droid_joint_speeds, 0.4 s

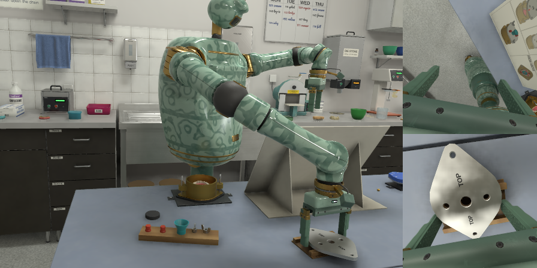R joints 78 34 -105 57 -111 72 -136, 557 -320 23, 3 -3 -100, -62 -78 0, 110. L joints 114 56 -103 121 136 -107 97, 384 240 296, 0 0 -100, 0 -100 0, 110. Torso joints 426. Base. Camera 665 -1148 443, -50 84 -20, 86 51 4

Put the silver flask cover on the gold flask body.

[-0.01, -0.02, 0.01, -0.05, 0.02, 0.00, -0.04, 0.00, 0.00, 0.00, 0.00, 0.00, 0.00, 0.00, 0.00, 0.00, 0.000, 0.000, 0.000, 0.000]
